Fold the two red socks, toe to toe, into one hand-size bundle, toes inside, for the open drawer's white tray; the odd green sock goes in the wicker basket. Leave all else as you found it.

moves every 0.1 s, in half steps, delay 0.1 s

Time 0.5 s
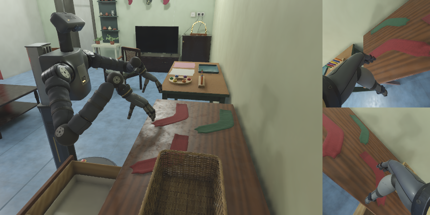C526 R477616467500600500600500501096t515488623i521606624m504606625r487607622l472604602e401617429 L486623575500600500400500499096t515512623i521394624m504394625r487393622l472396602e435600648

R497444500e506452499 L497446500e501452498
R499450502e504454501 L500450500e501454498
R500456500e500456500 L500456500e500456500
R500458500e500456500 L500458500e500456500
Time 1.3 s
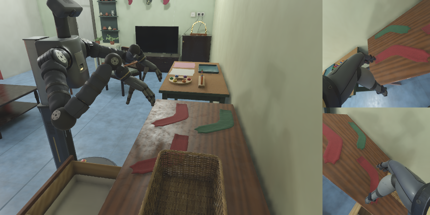C526 R477598467500600500600500501096t515488623i521606624m504606625r487607622l472604602e402600429 L485604575500600500400500499096t515512623i521394624m504394625r487393622l472396602e435583647

R500480500e492472501 L500480500e496472502
hold
hold
hold
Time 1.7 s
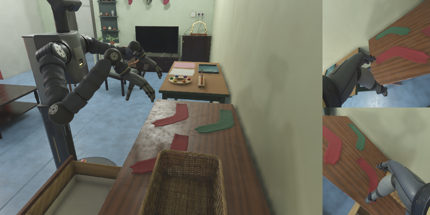C526 R477594467500600500600500501096t515488623i521606624m504606625r487607622l472604602e401594429 L485601575500600500400500499096t515512623i521394624m504394625r487393622l472396602e435577648

hold
hold
B503500500
B511500499
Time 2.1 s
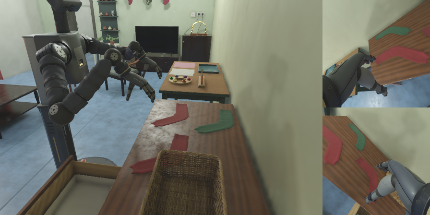C526 R477594467500600500600500501096t515488623i521606624m504606625r487607622l472604602e401595429 L485601575500600500400500499096t515512623i521394624m504394625r487393622l472396602e435578648

B523500497
B535500495
B546500493
R507504501 B555500492
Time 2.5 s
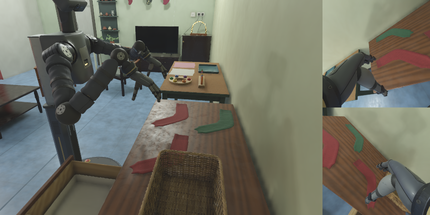C526 R489594466500600500600500500096t515488623i521606624m504606625r487607622l472604602e414595429 L499600573500600500400500500096t515512623i521394624m504394625r487393622l472396602e450578647

B561499491
B564499490
B566499491
B565500493
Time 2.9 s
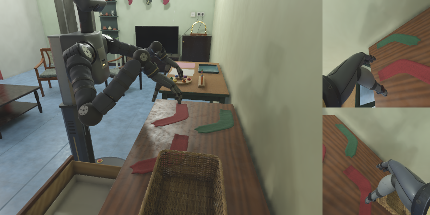C526 R514594462500600500600500497096t515488623i521606624m504606625r487607622l472604602e437595427 L527601569500600500400500503096t515512623i521394624m504394625r487393622l472396602e480578644

B562500493
B556500492
B548500492
B537500494
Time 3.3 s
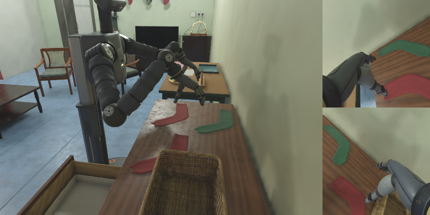C526 R537594458499600500600501495096t515488623i521606624m504606625r487607622l472604602e459595425 L553601566500600500400500505096t515512623i521394624m504394625r487393622l472396602e506578641

B526500496
B514500498
hold
hold
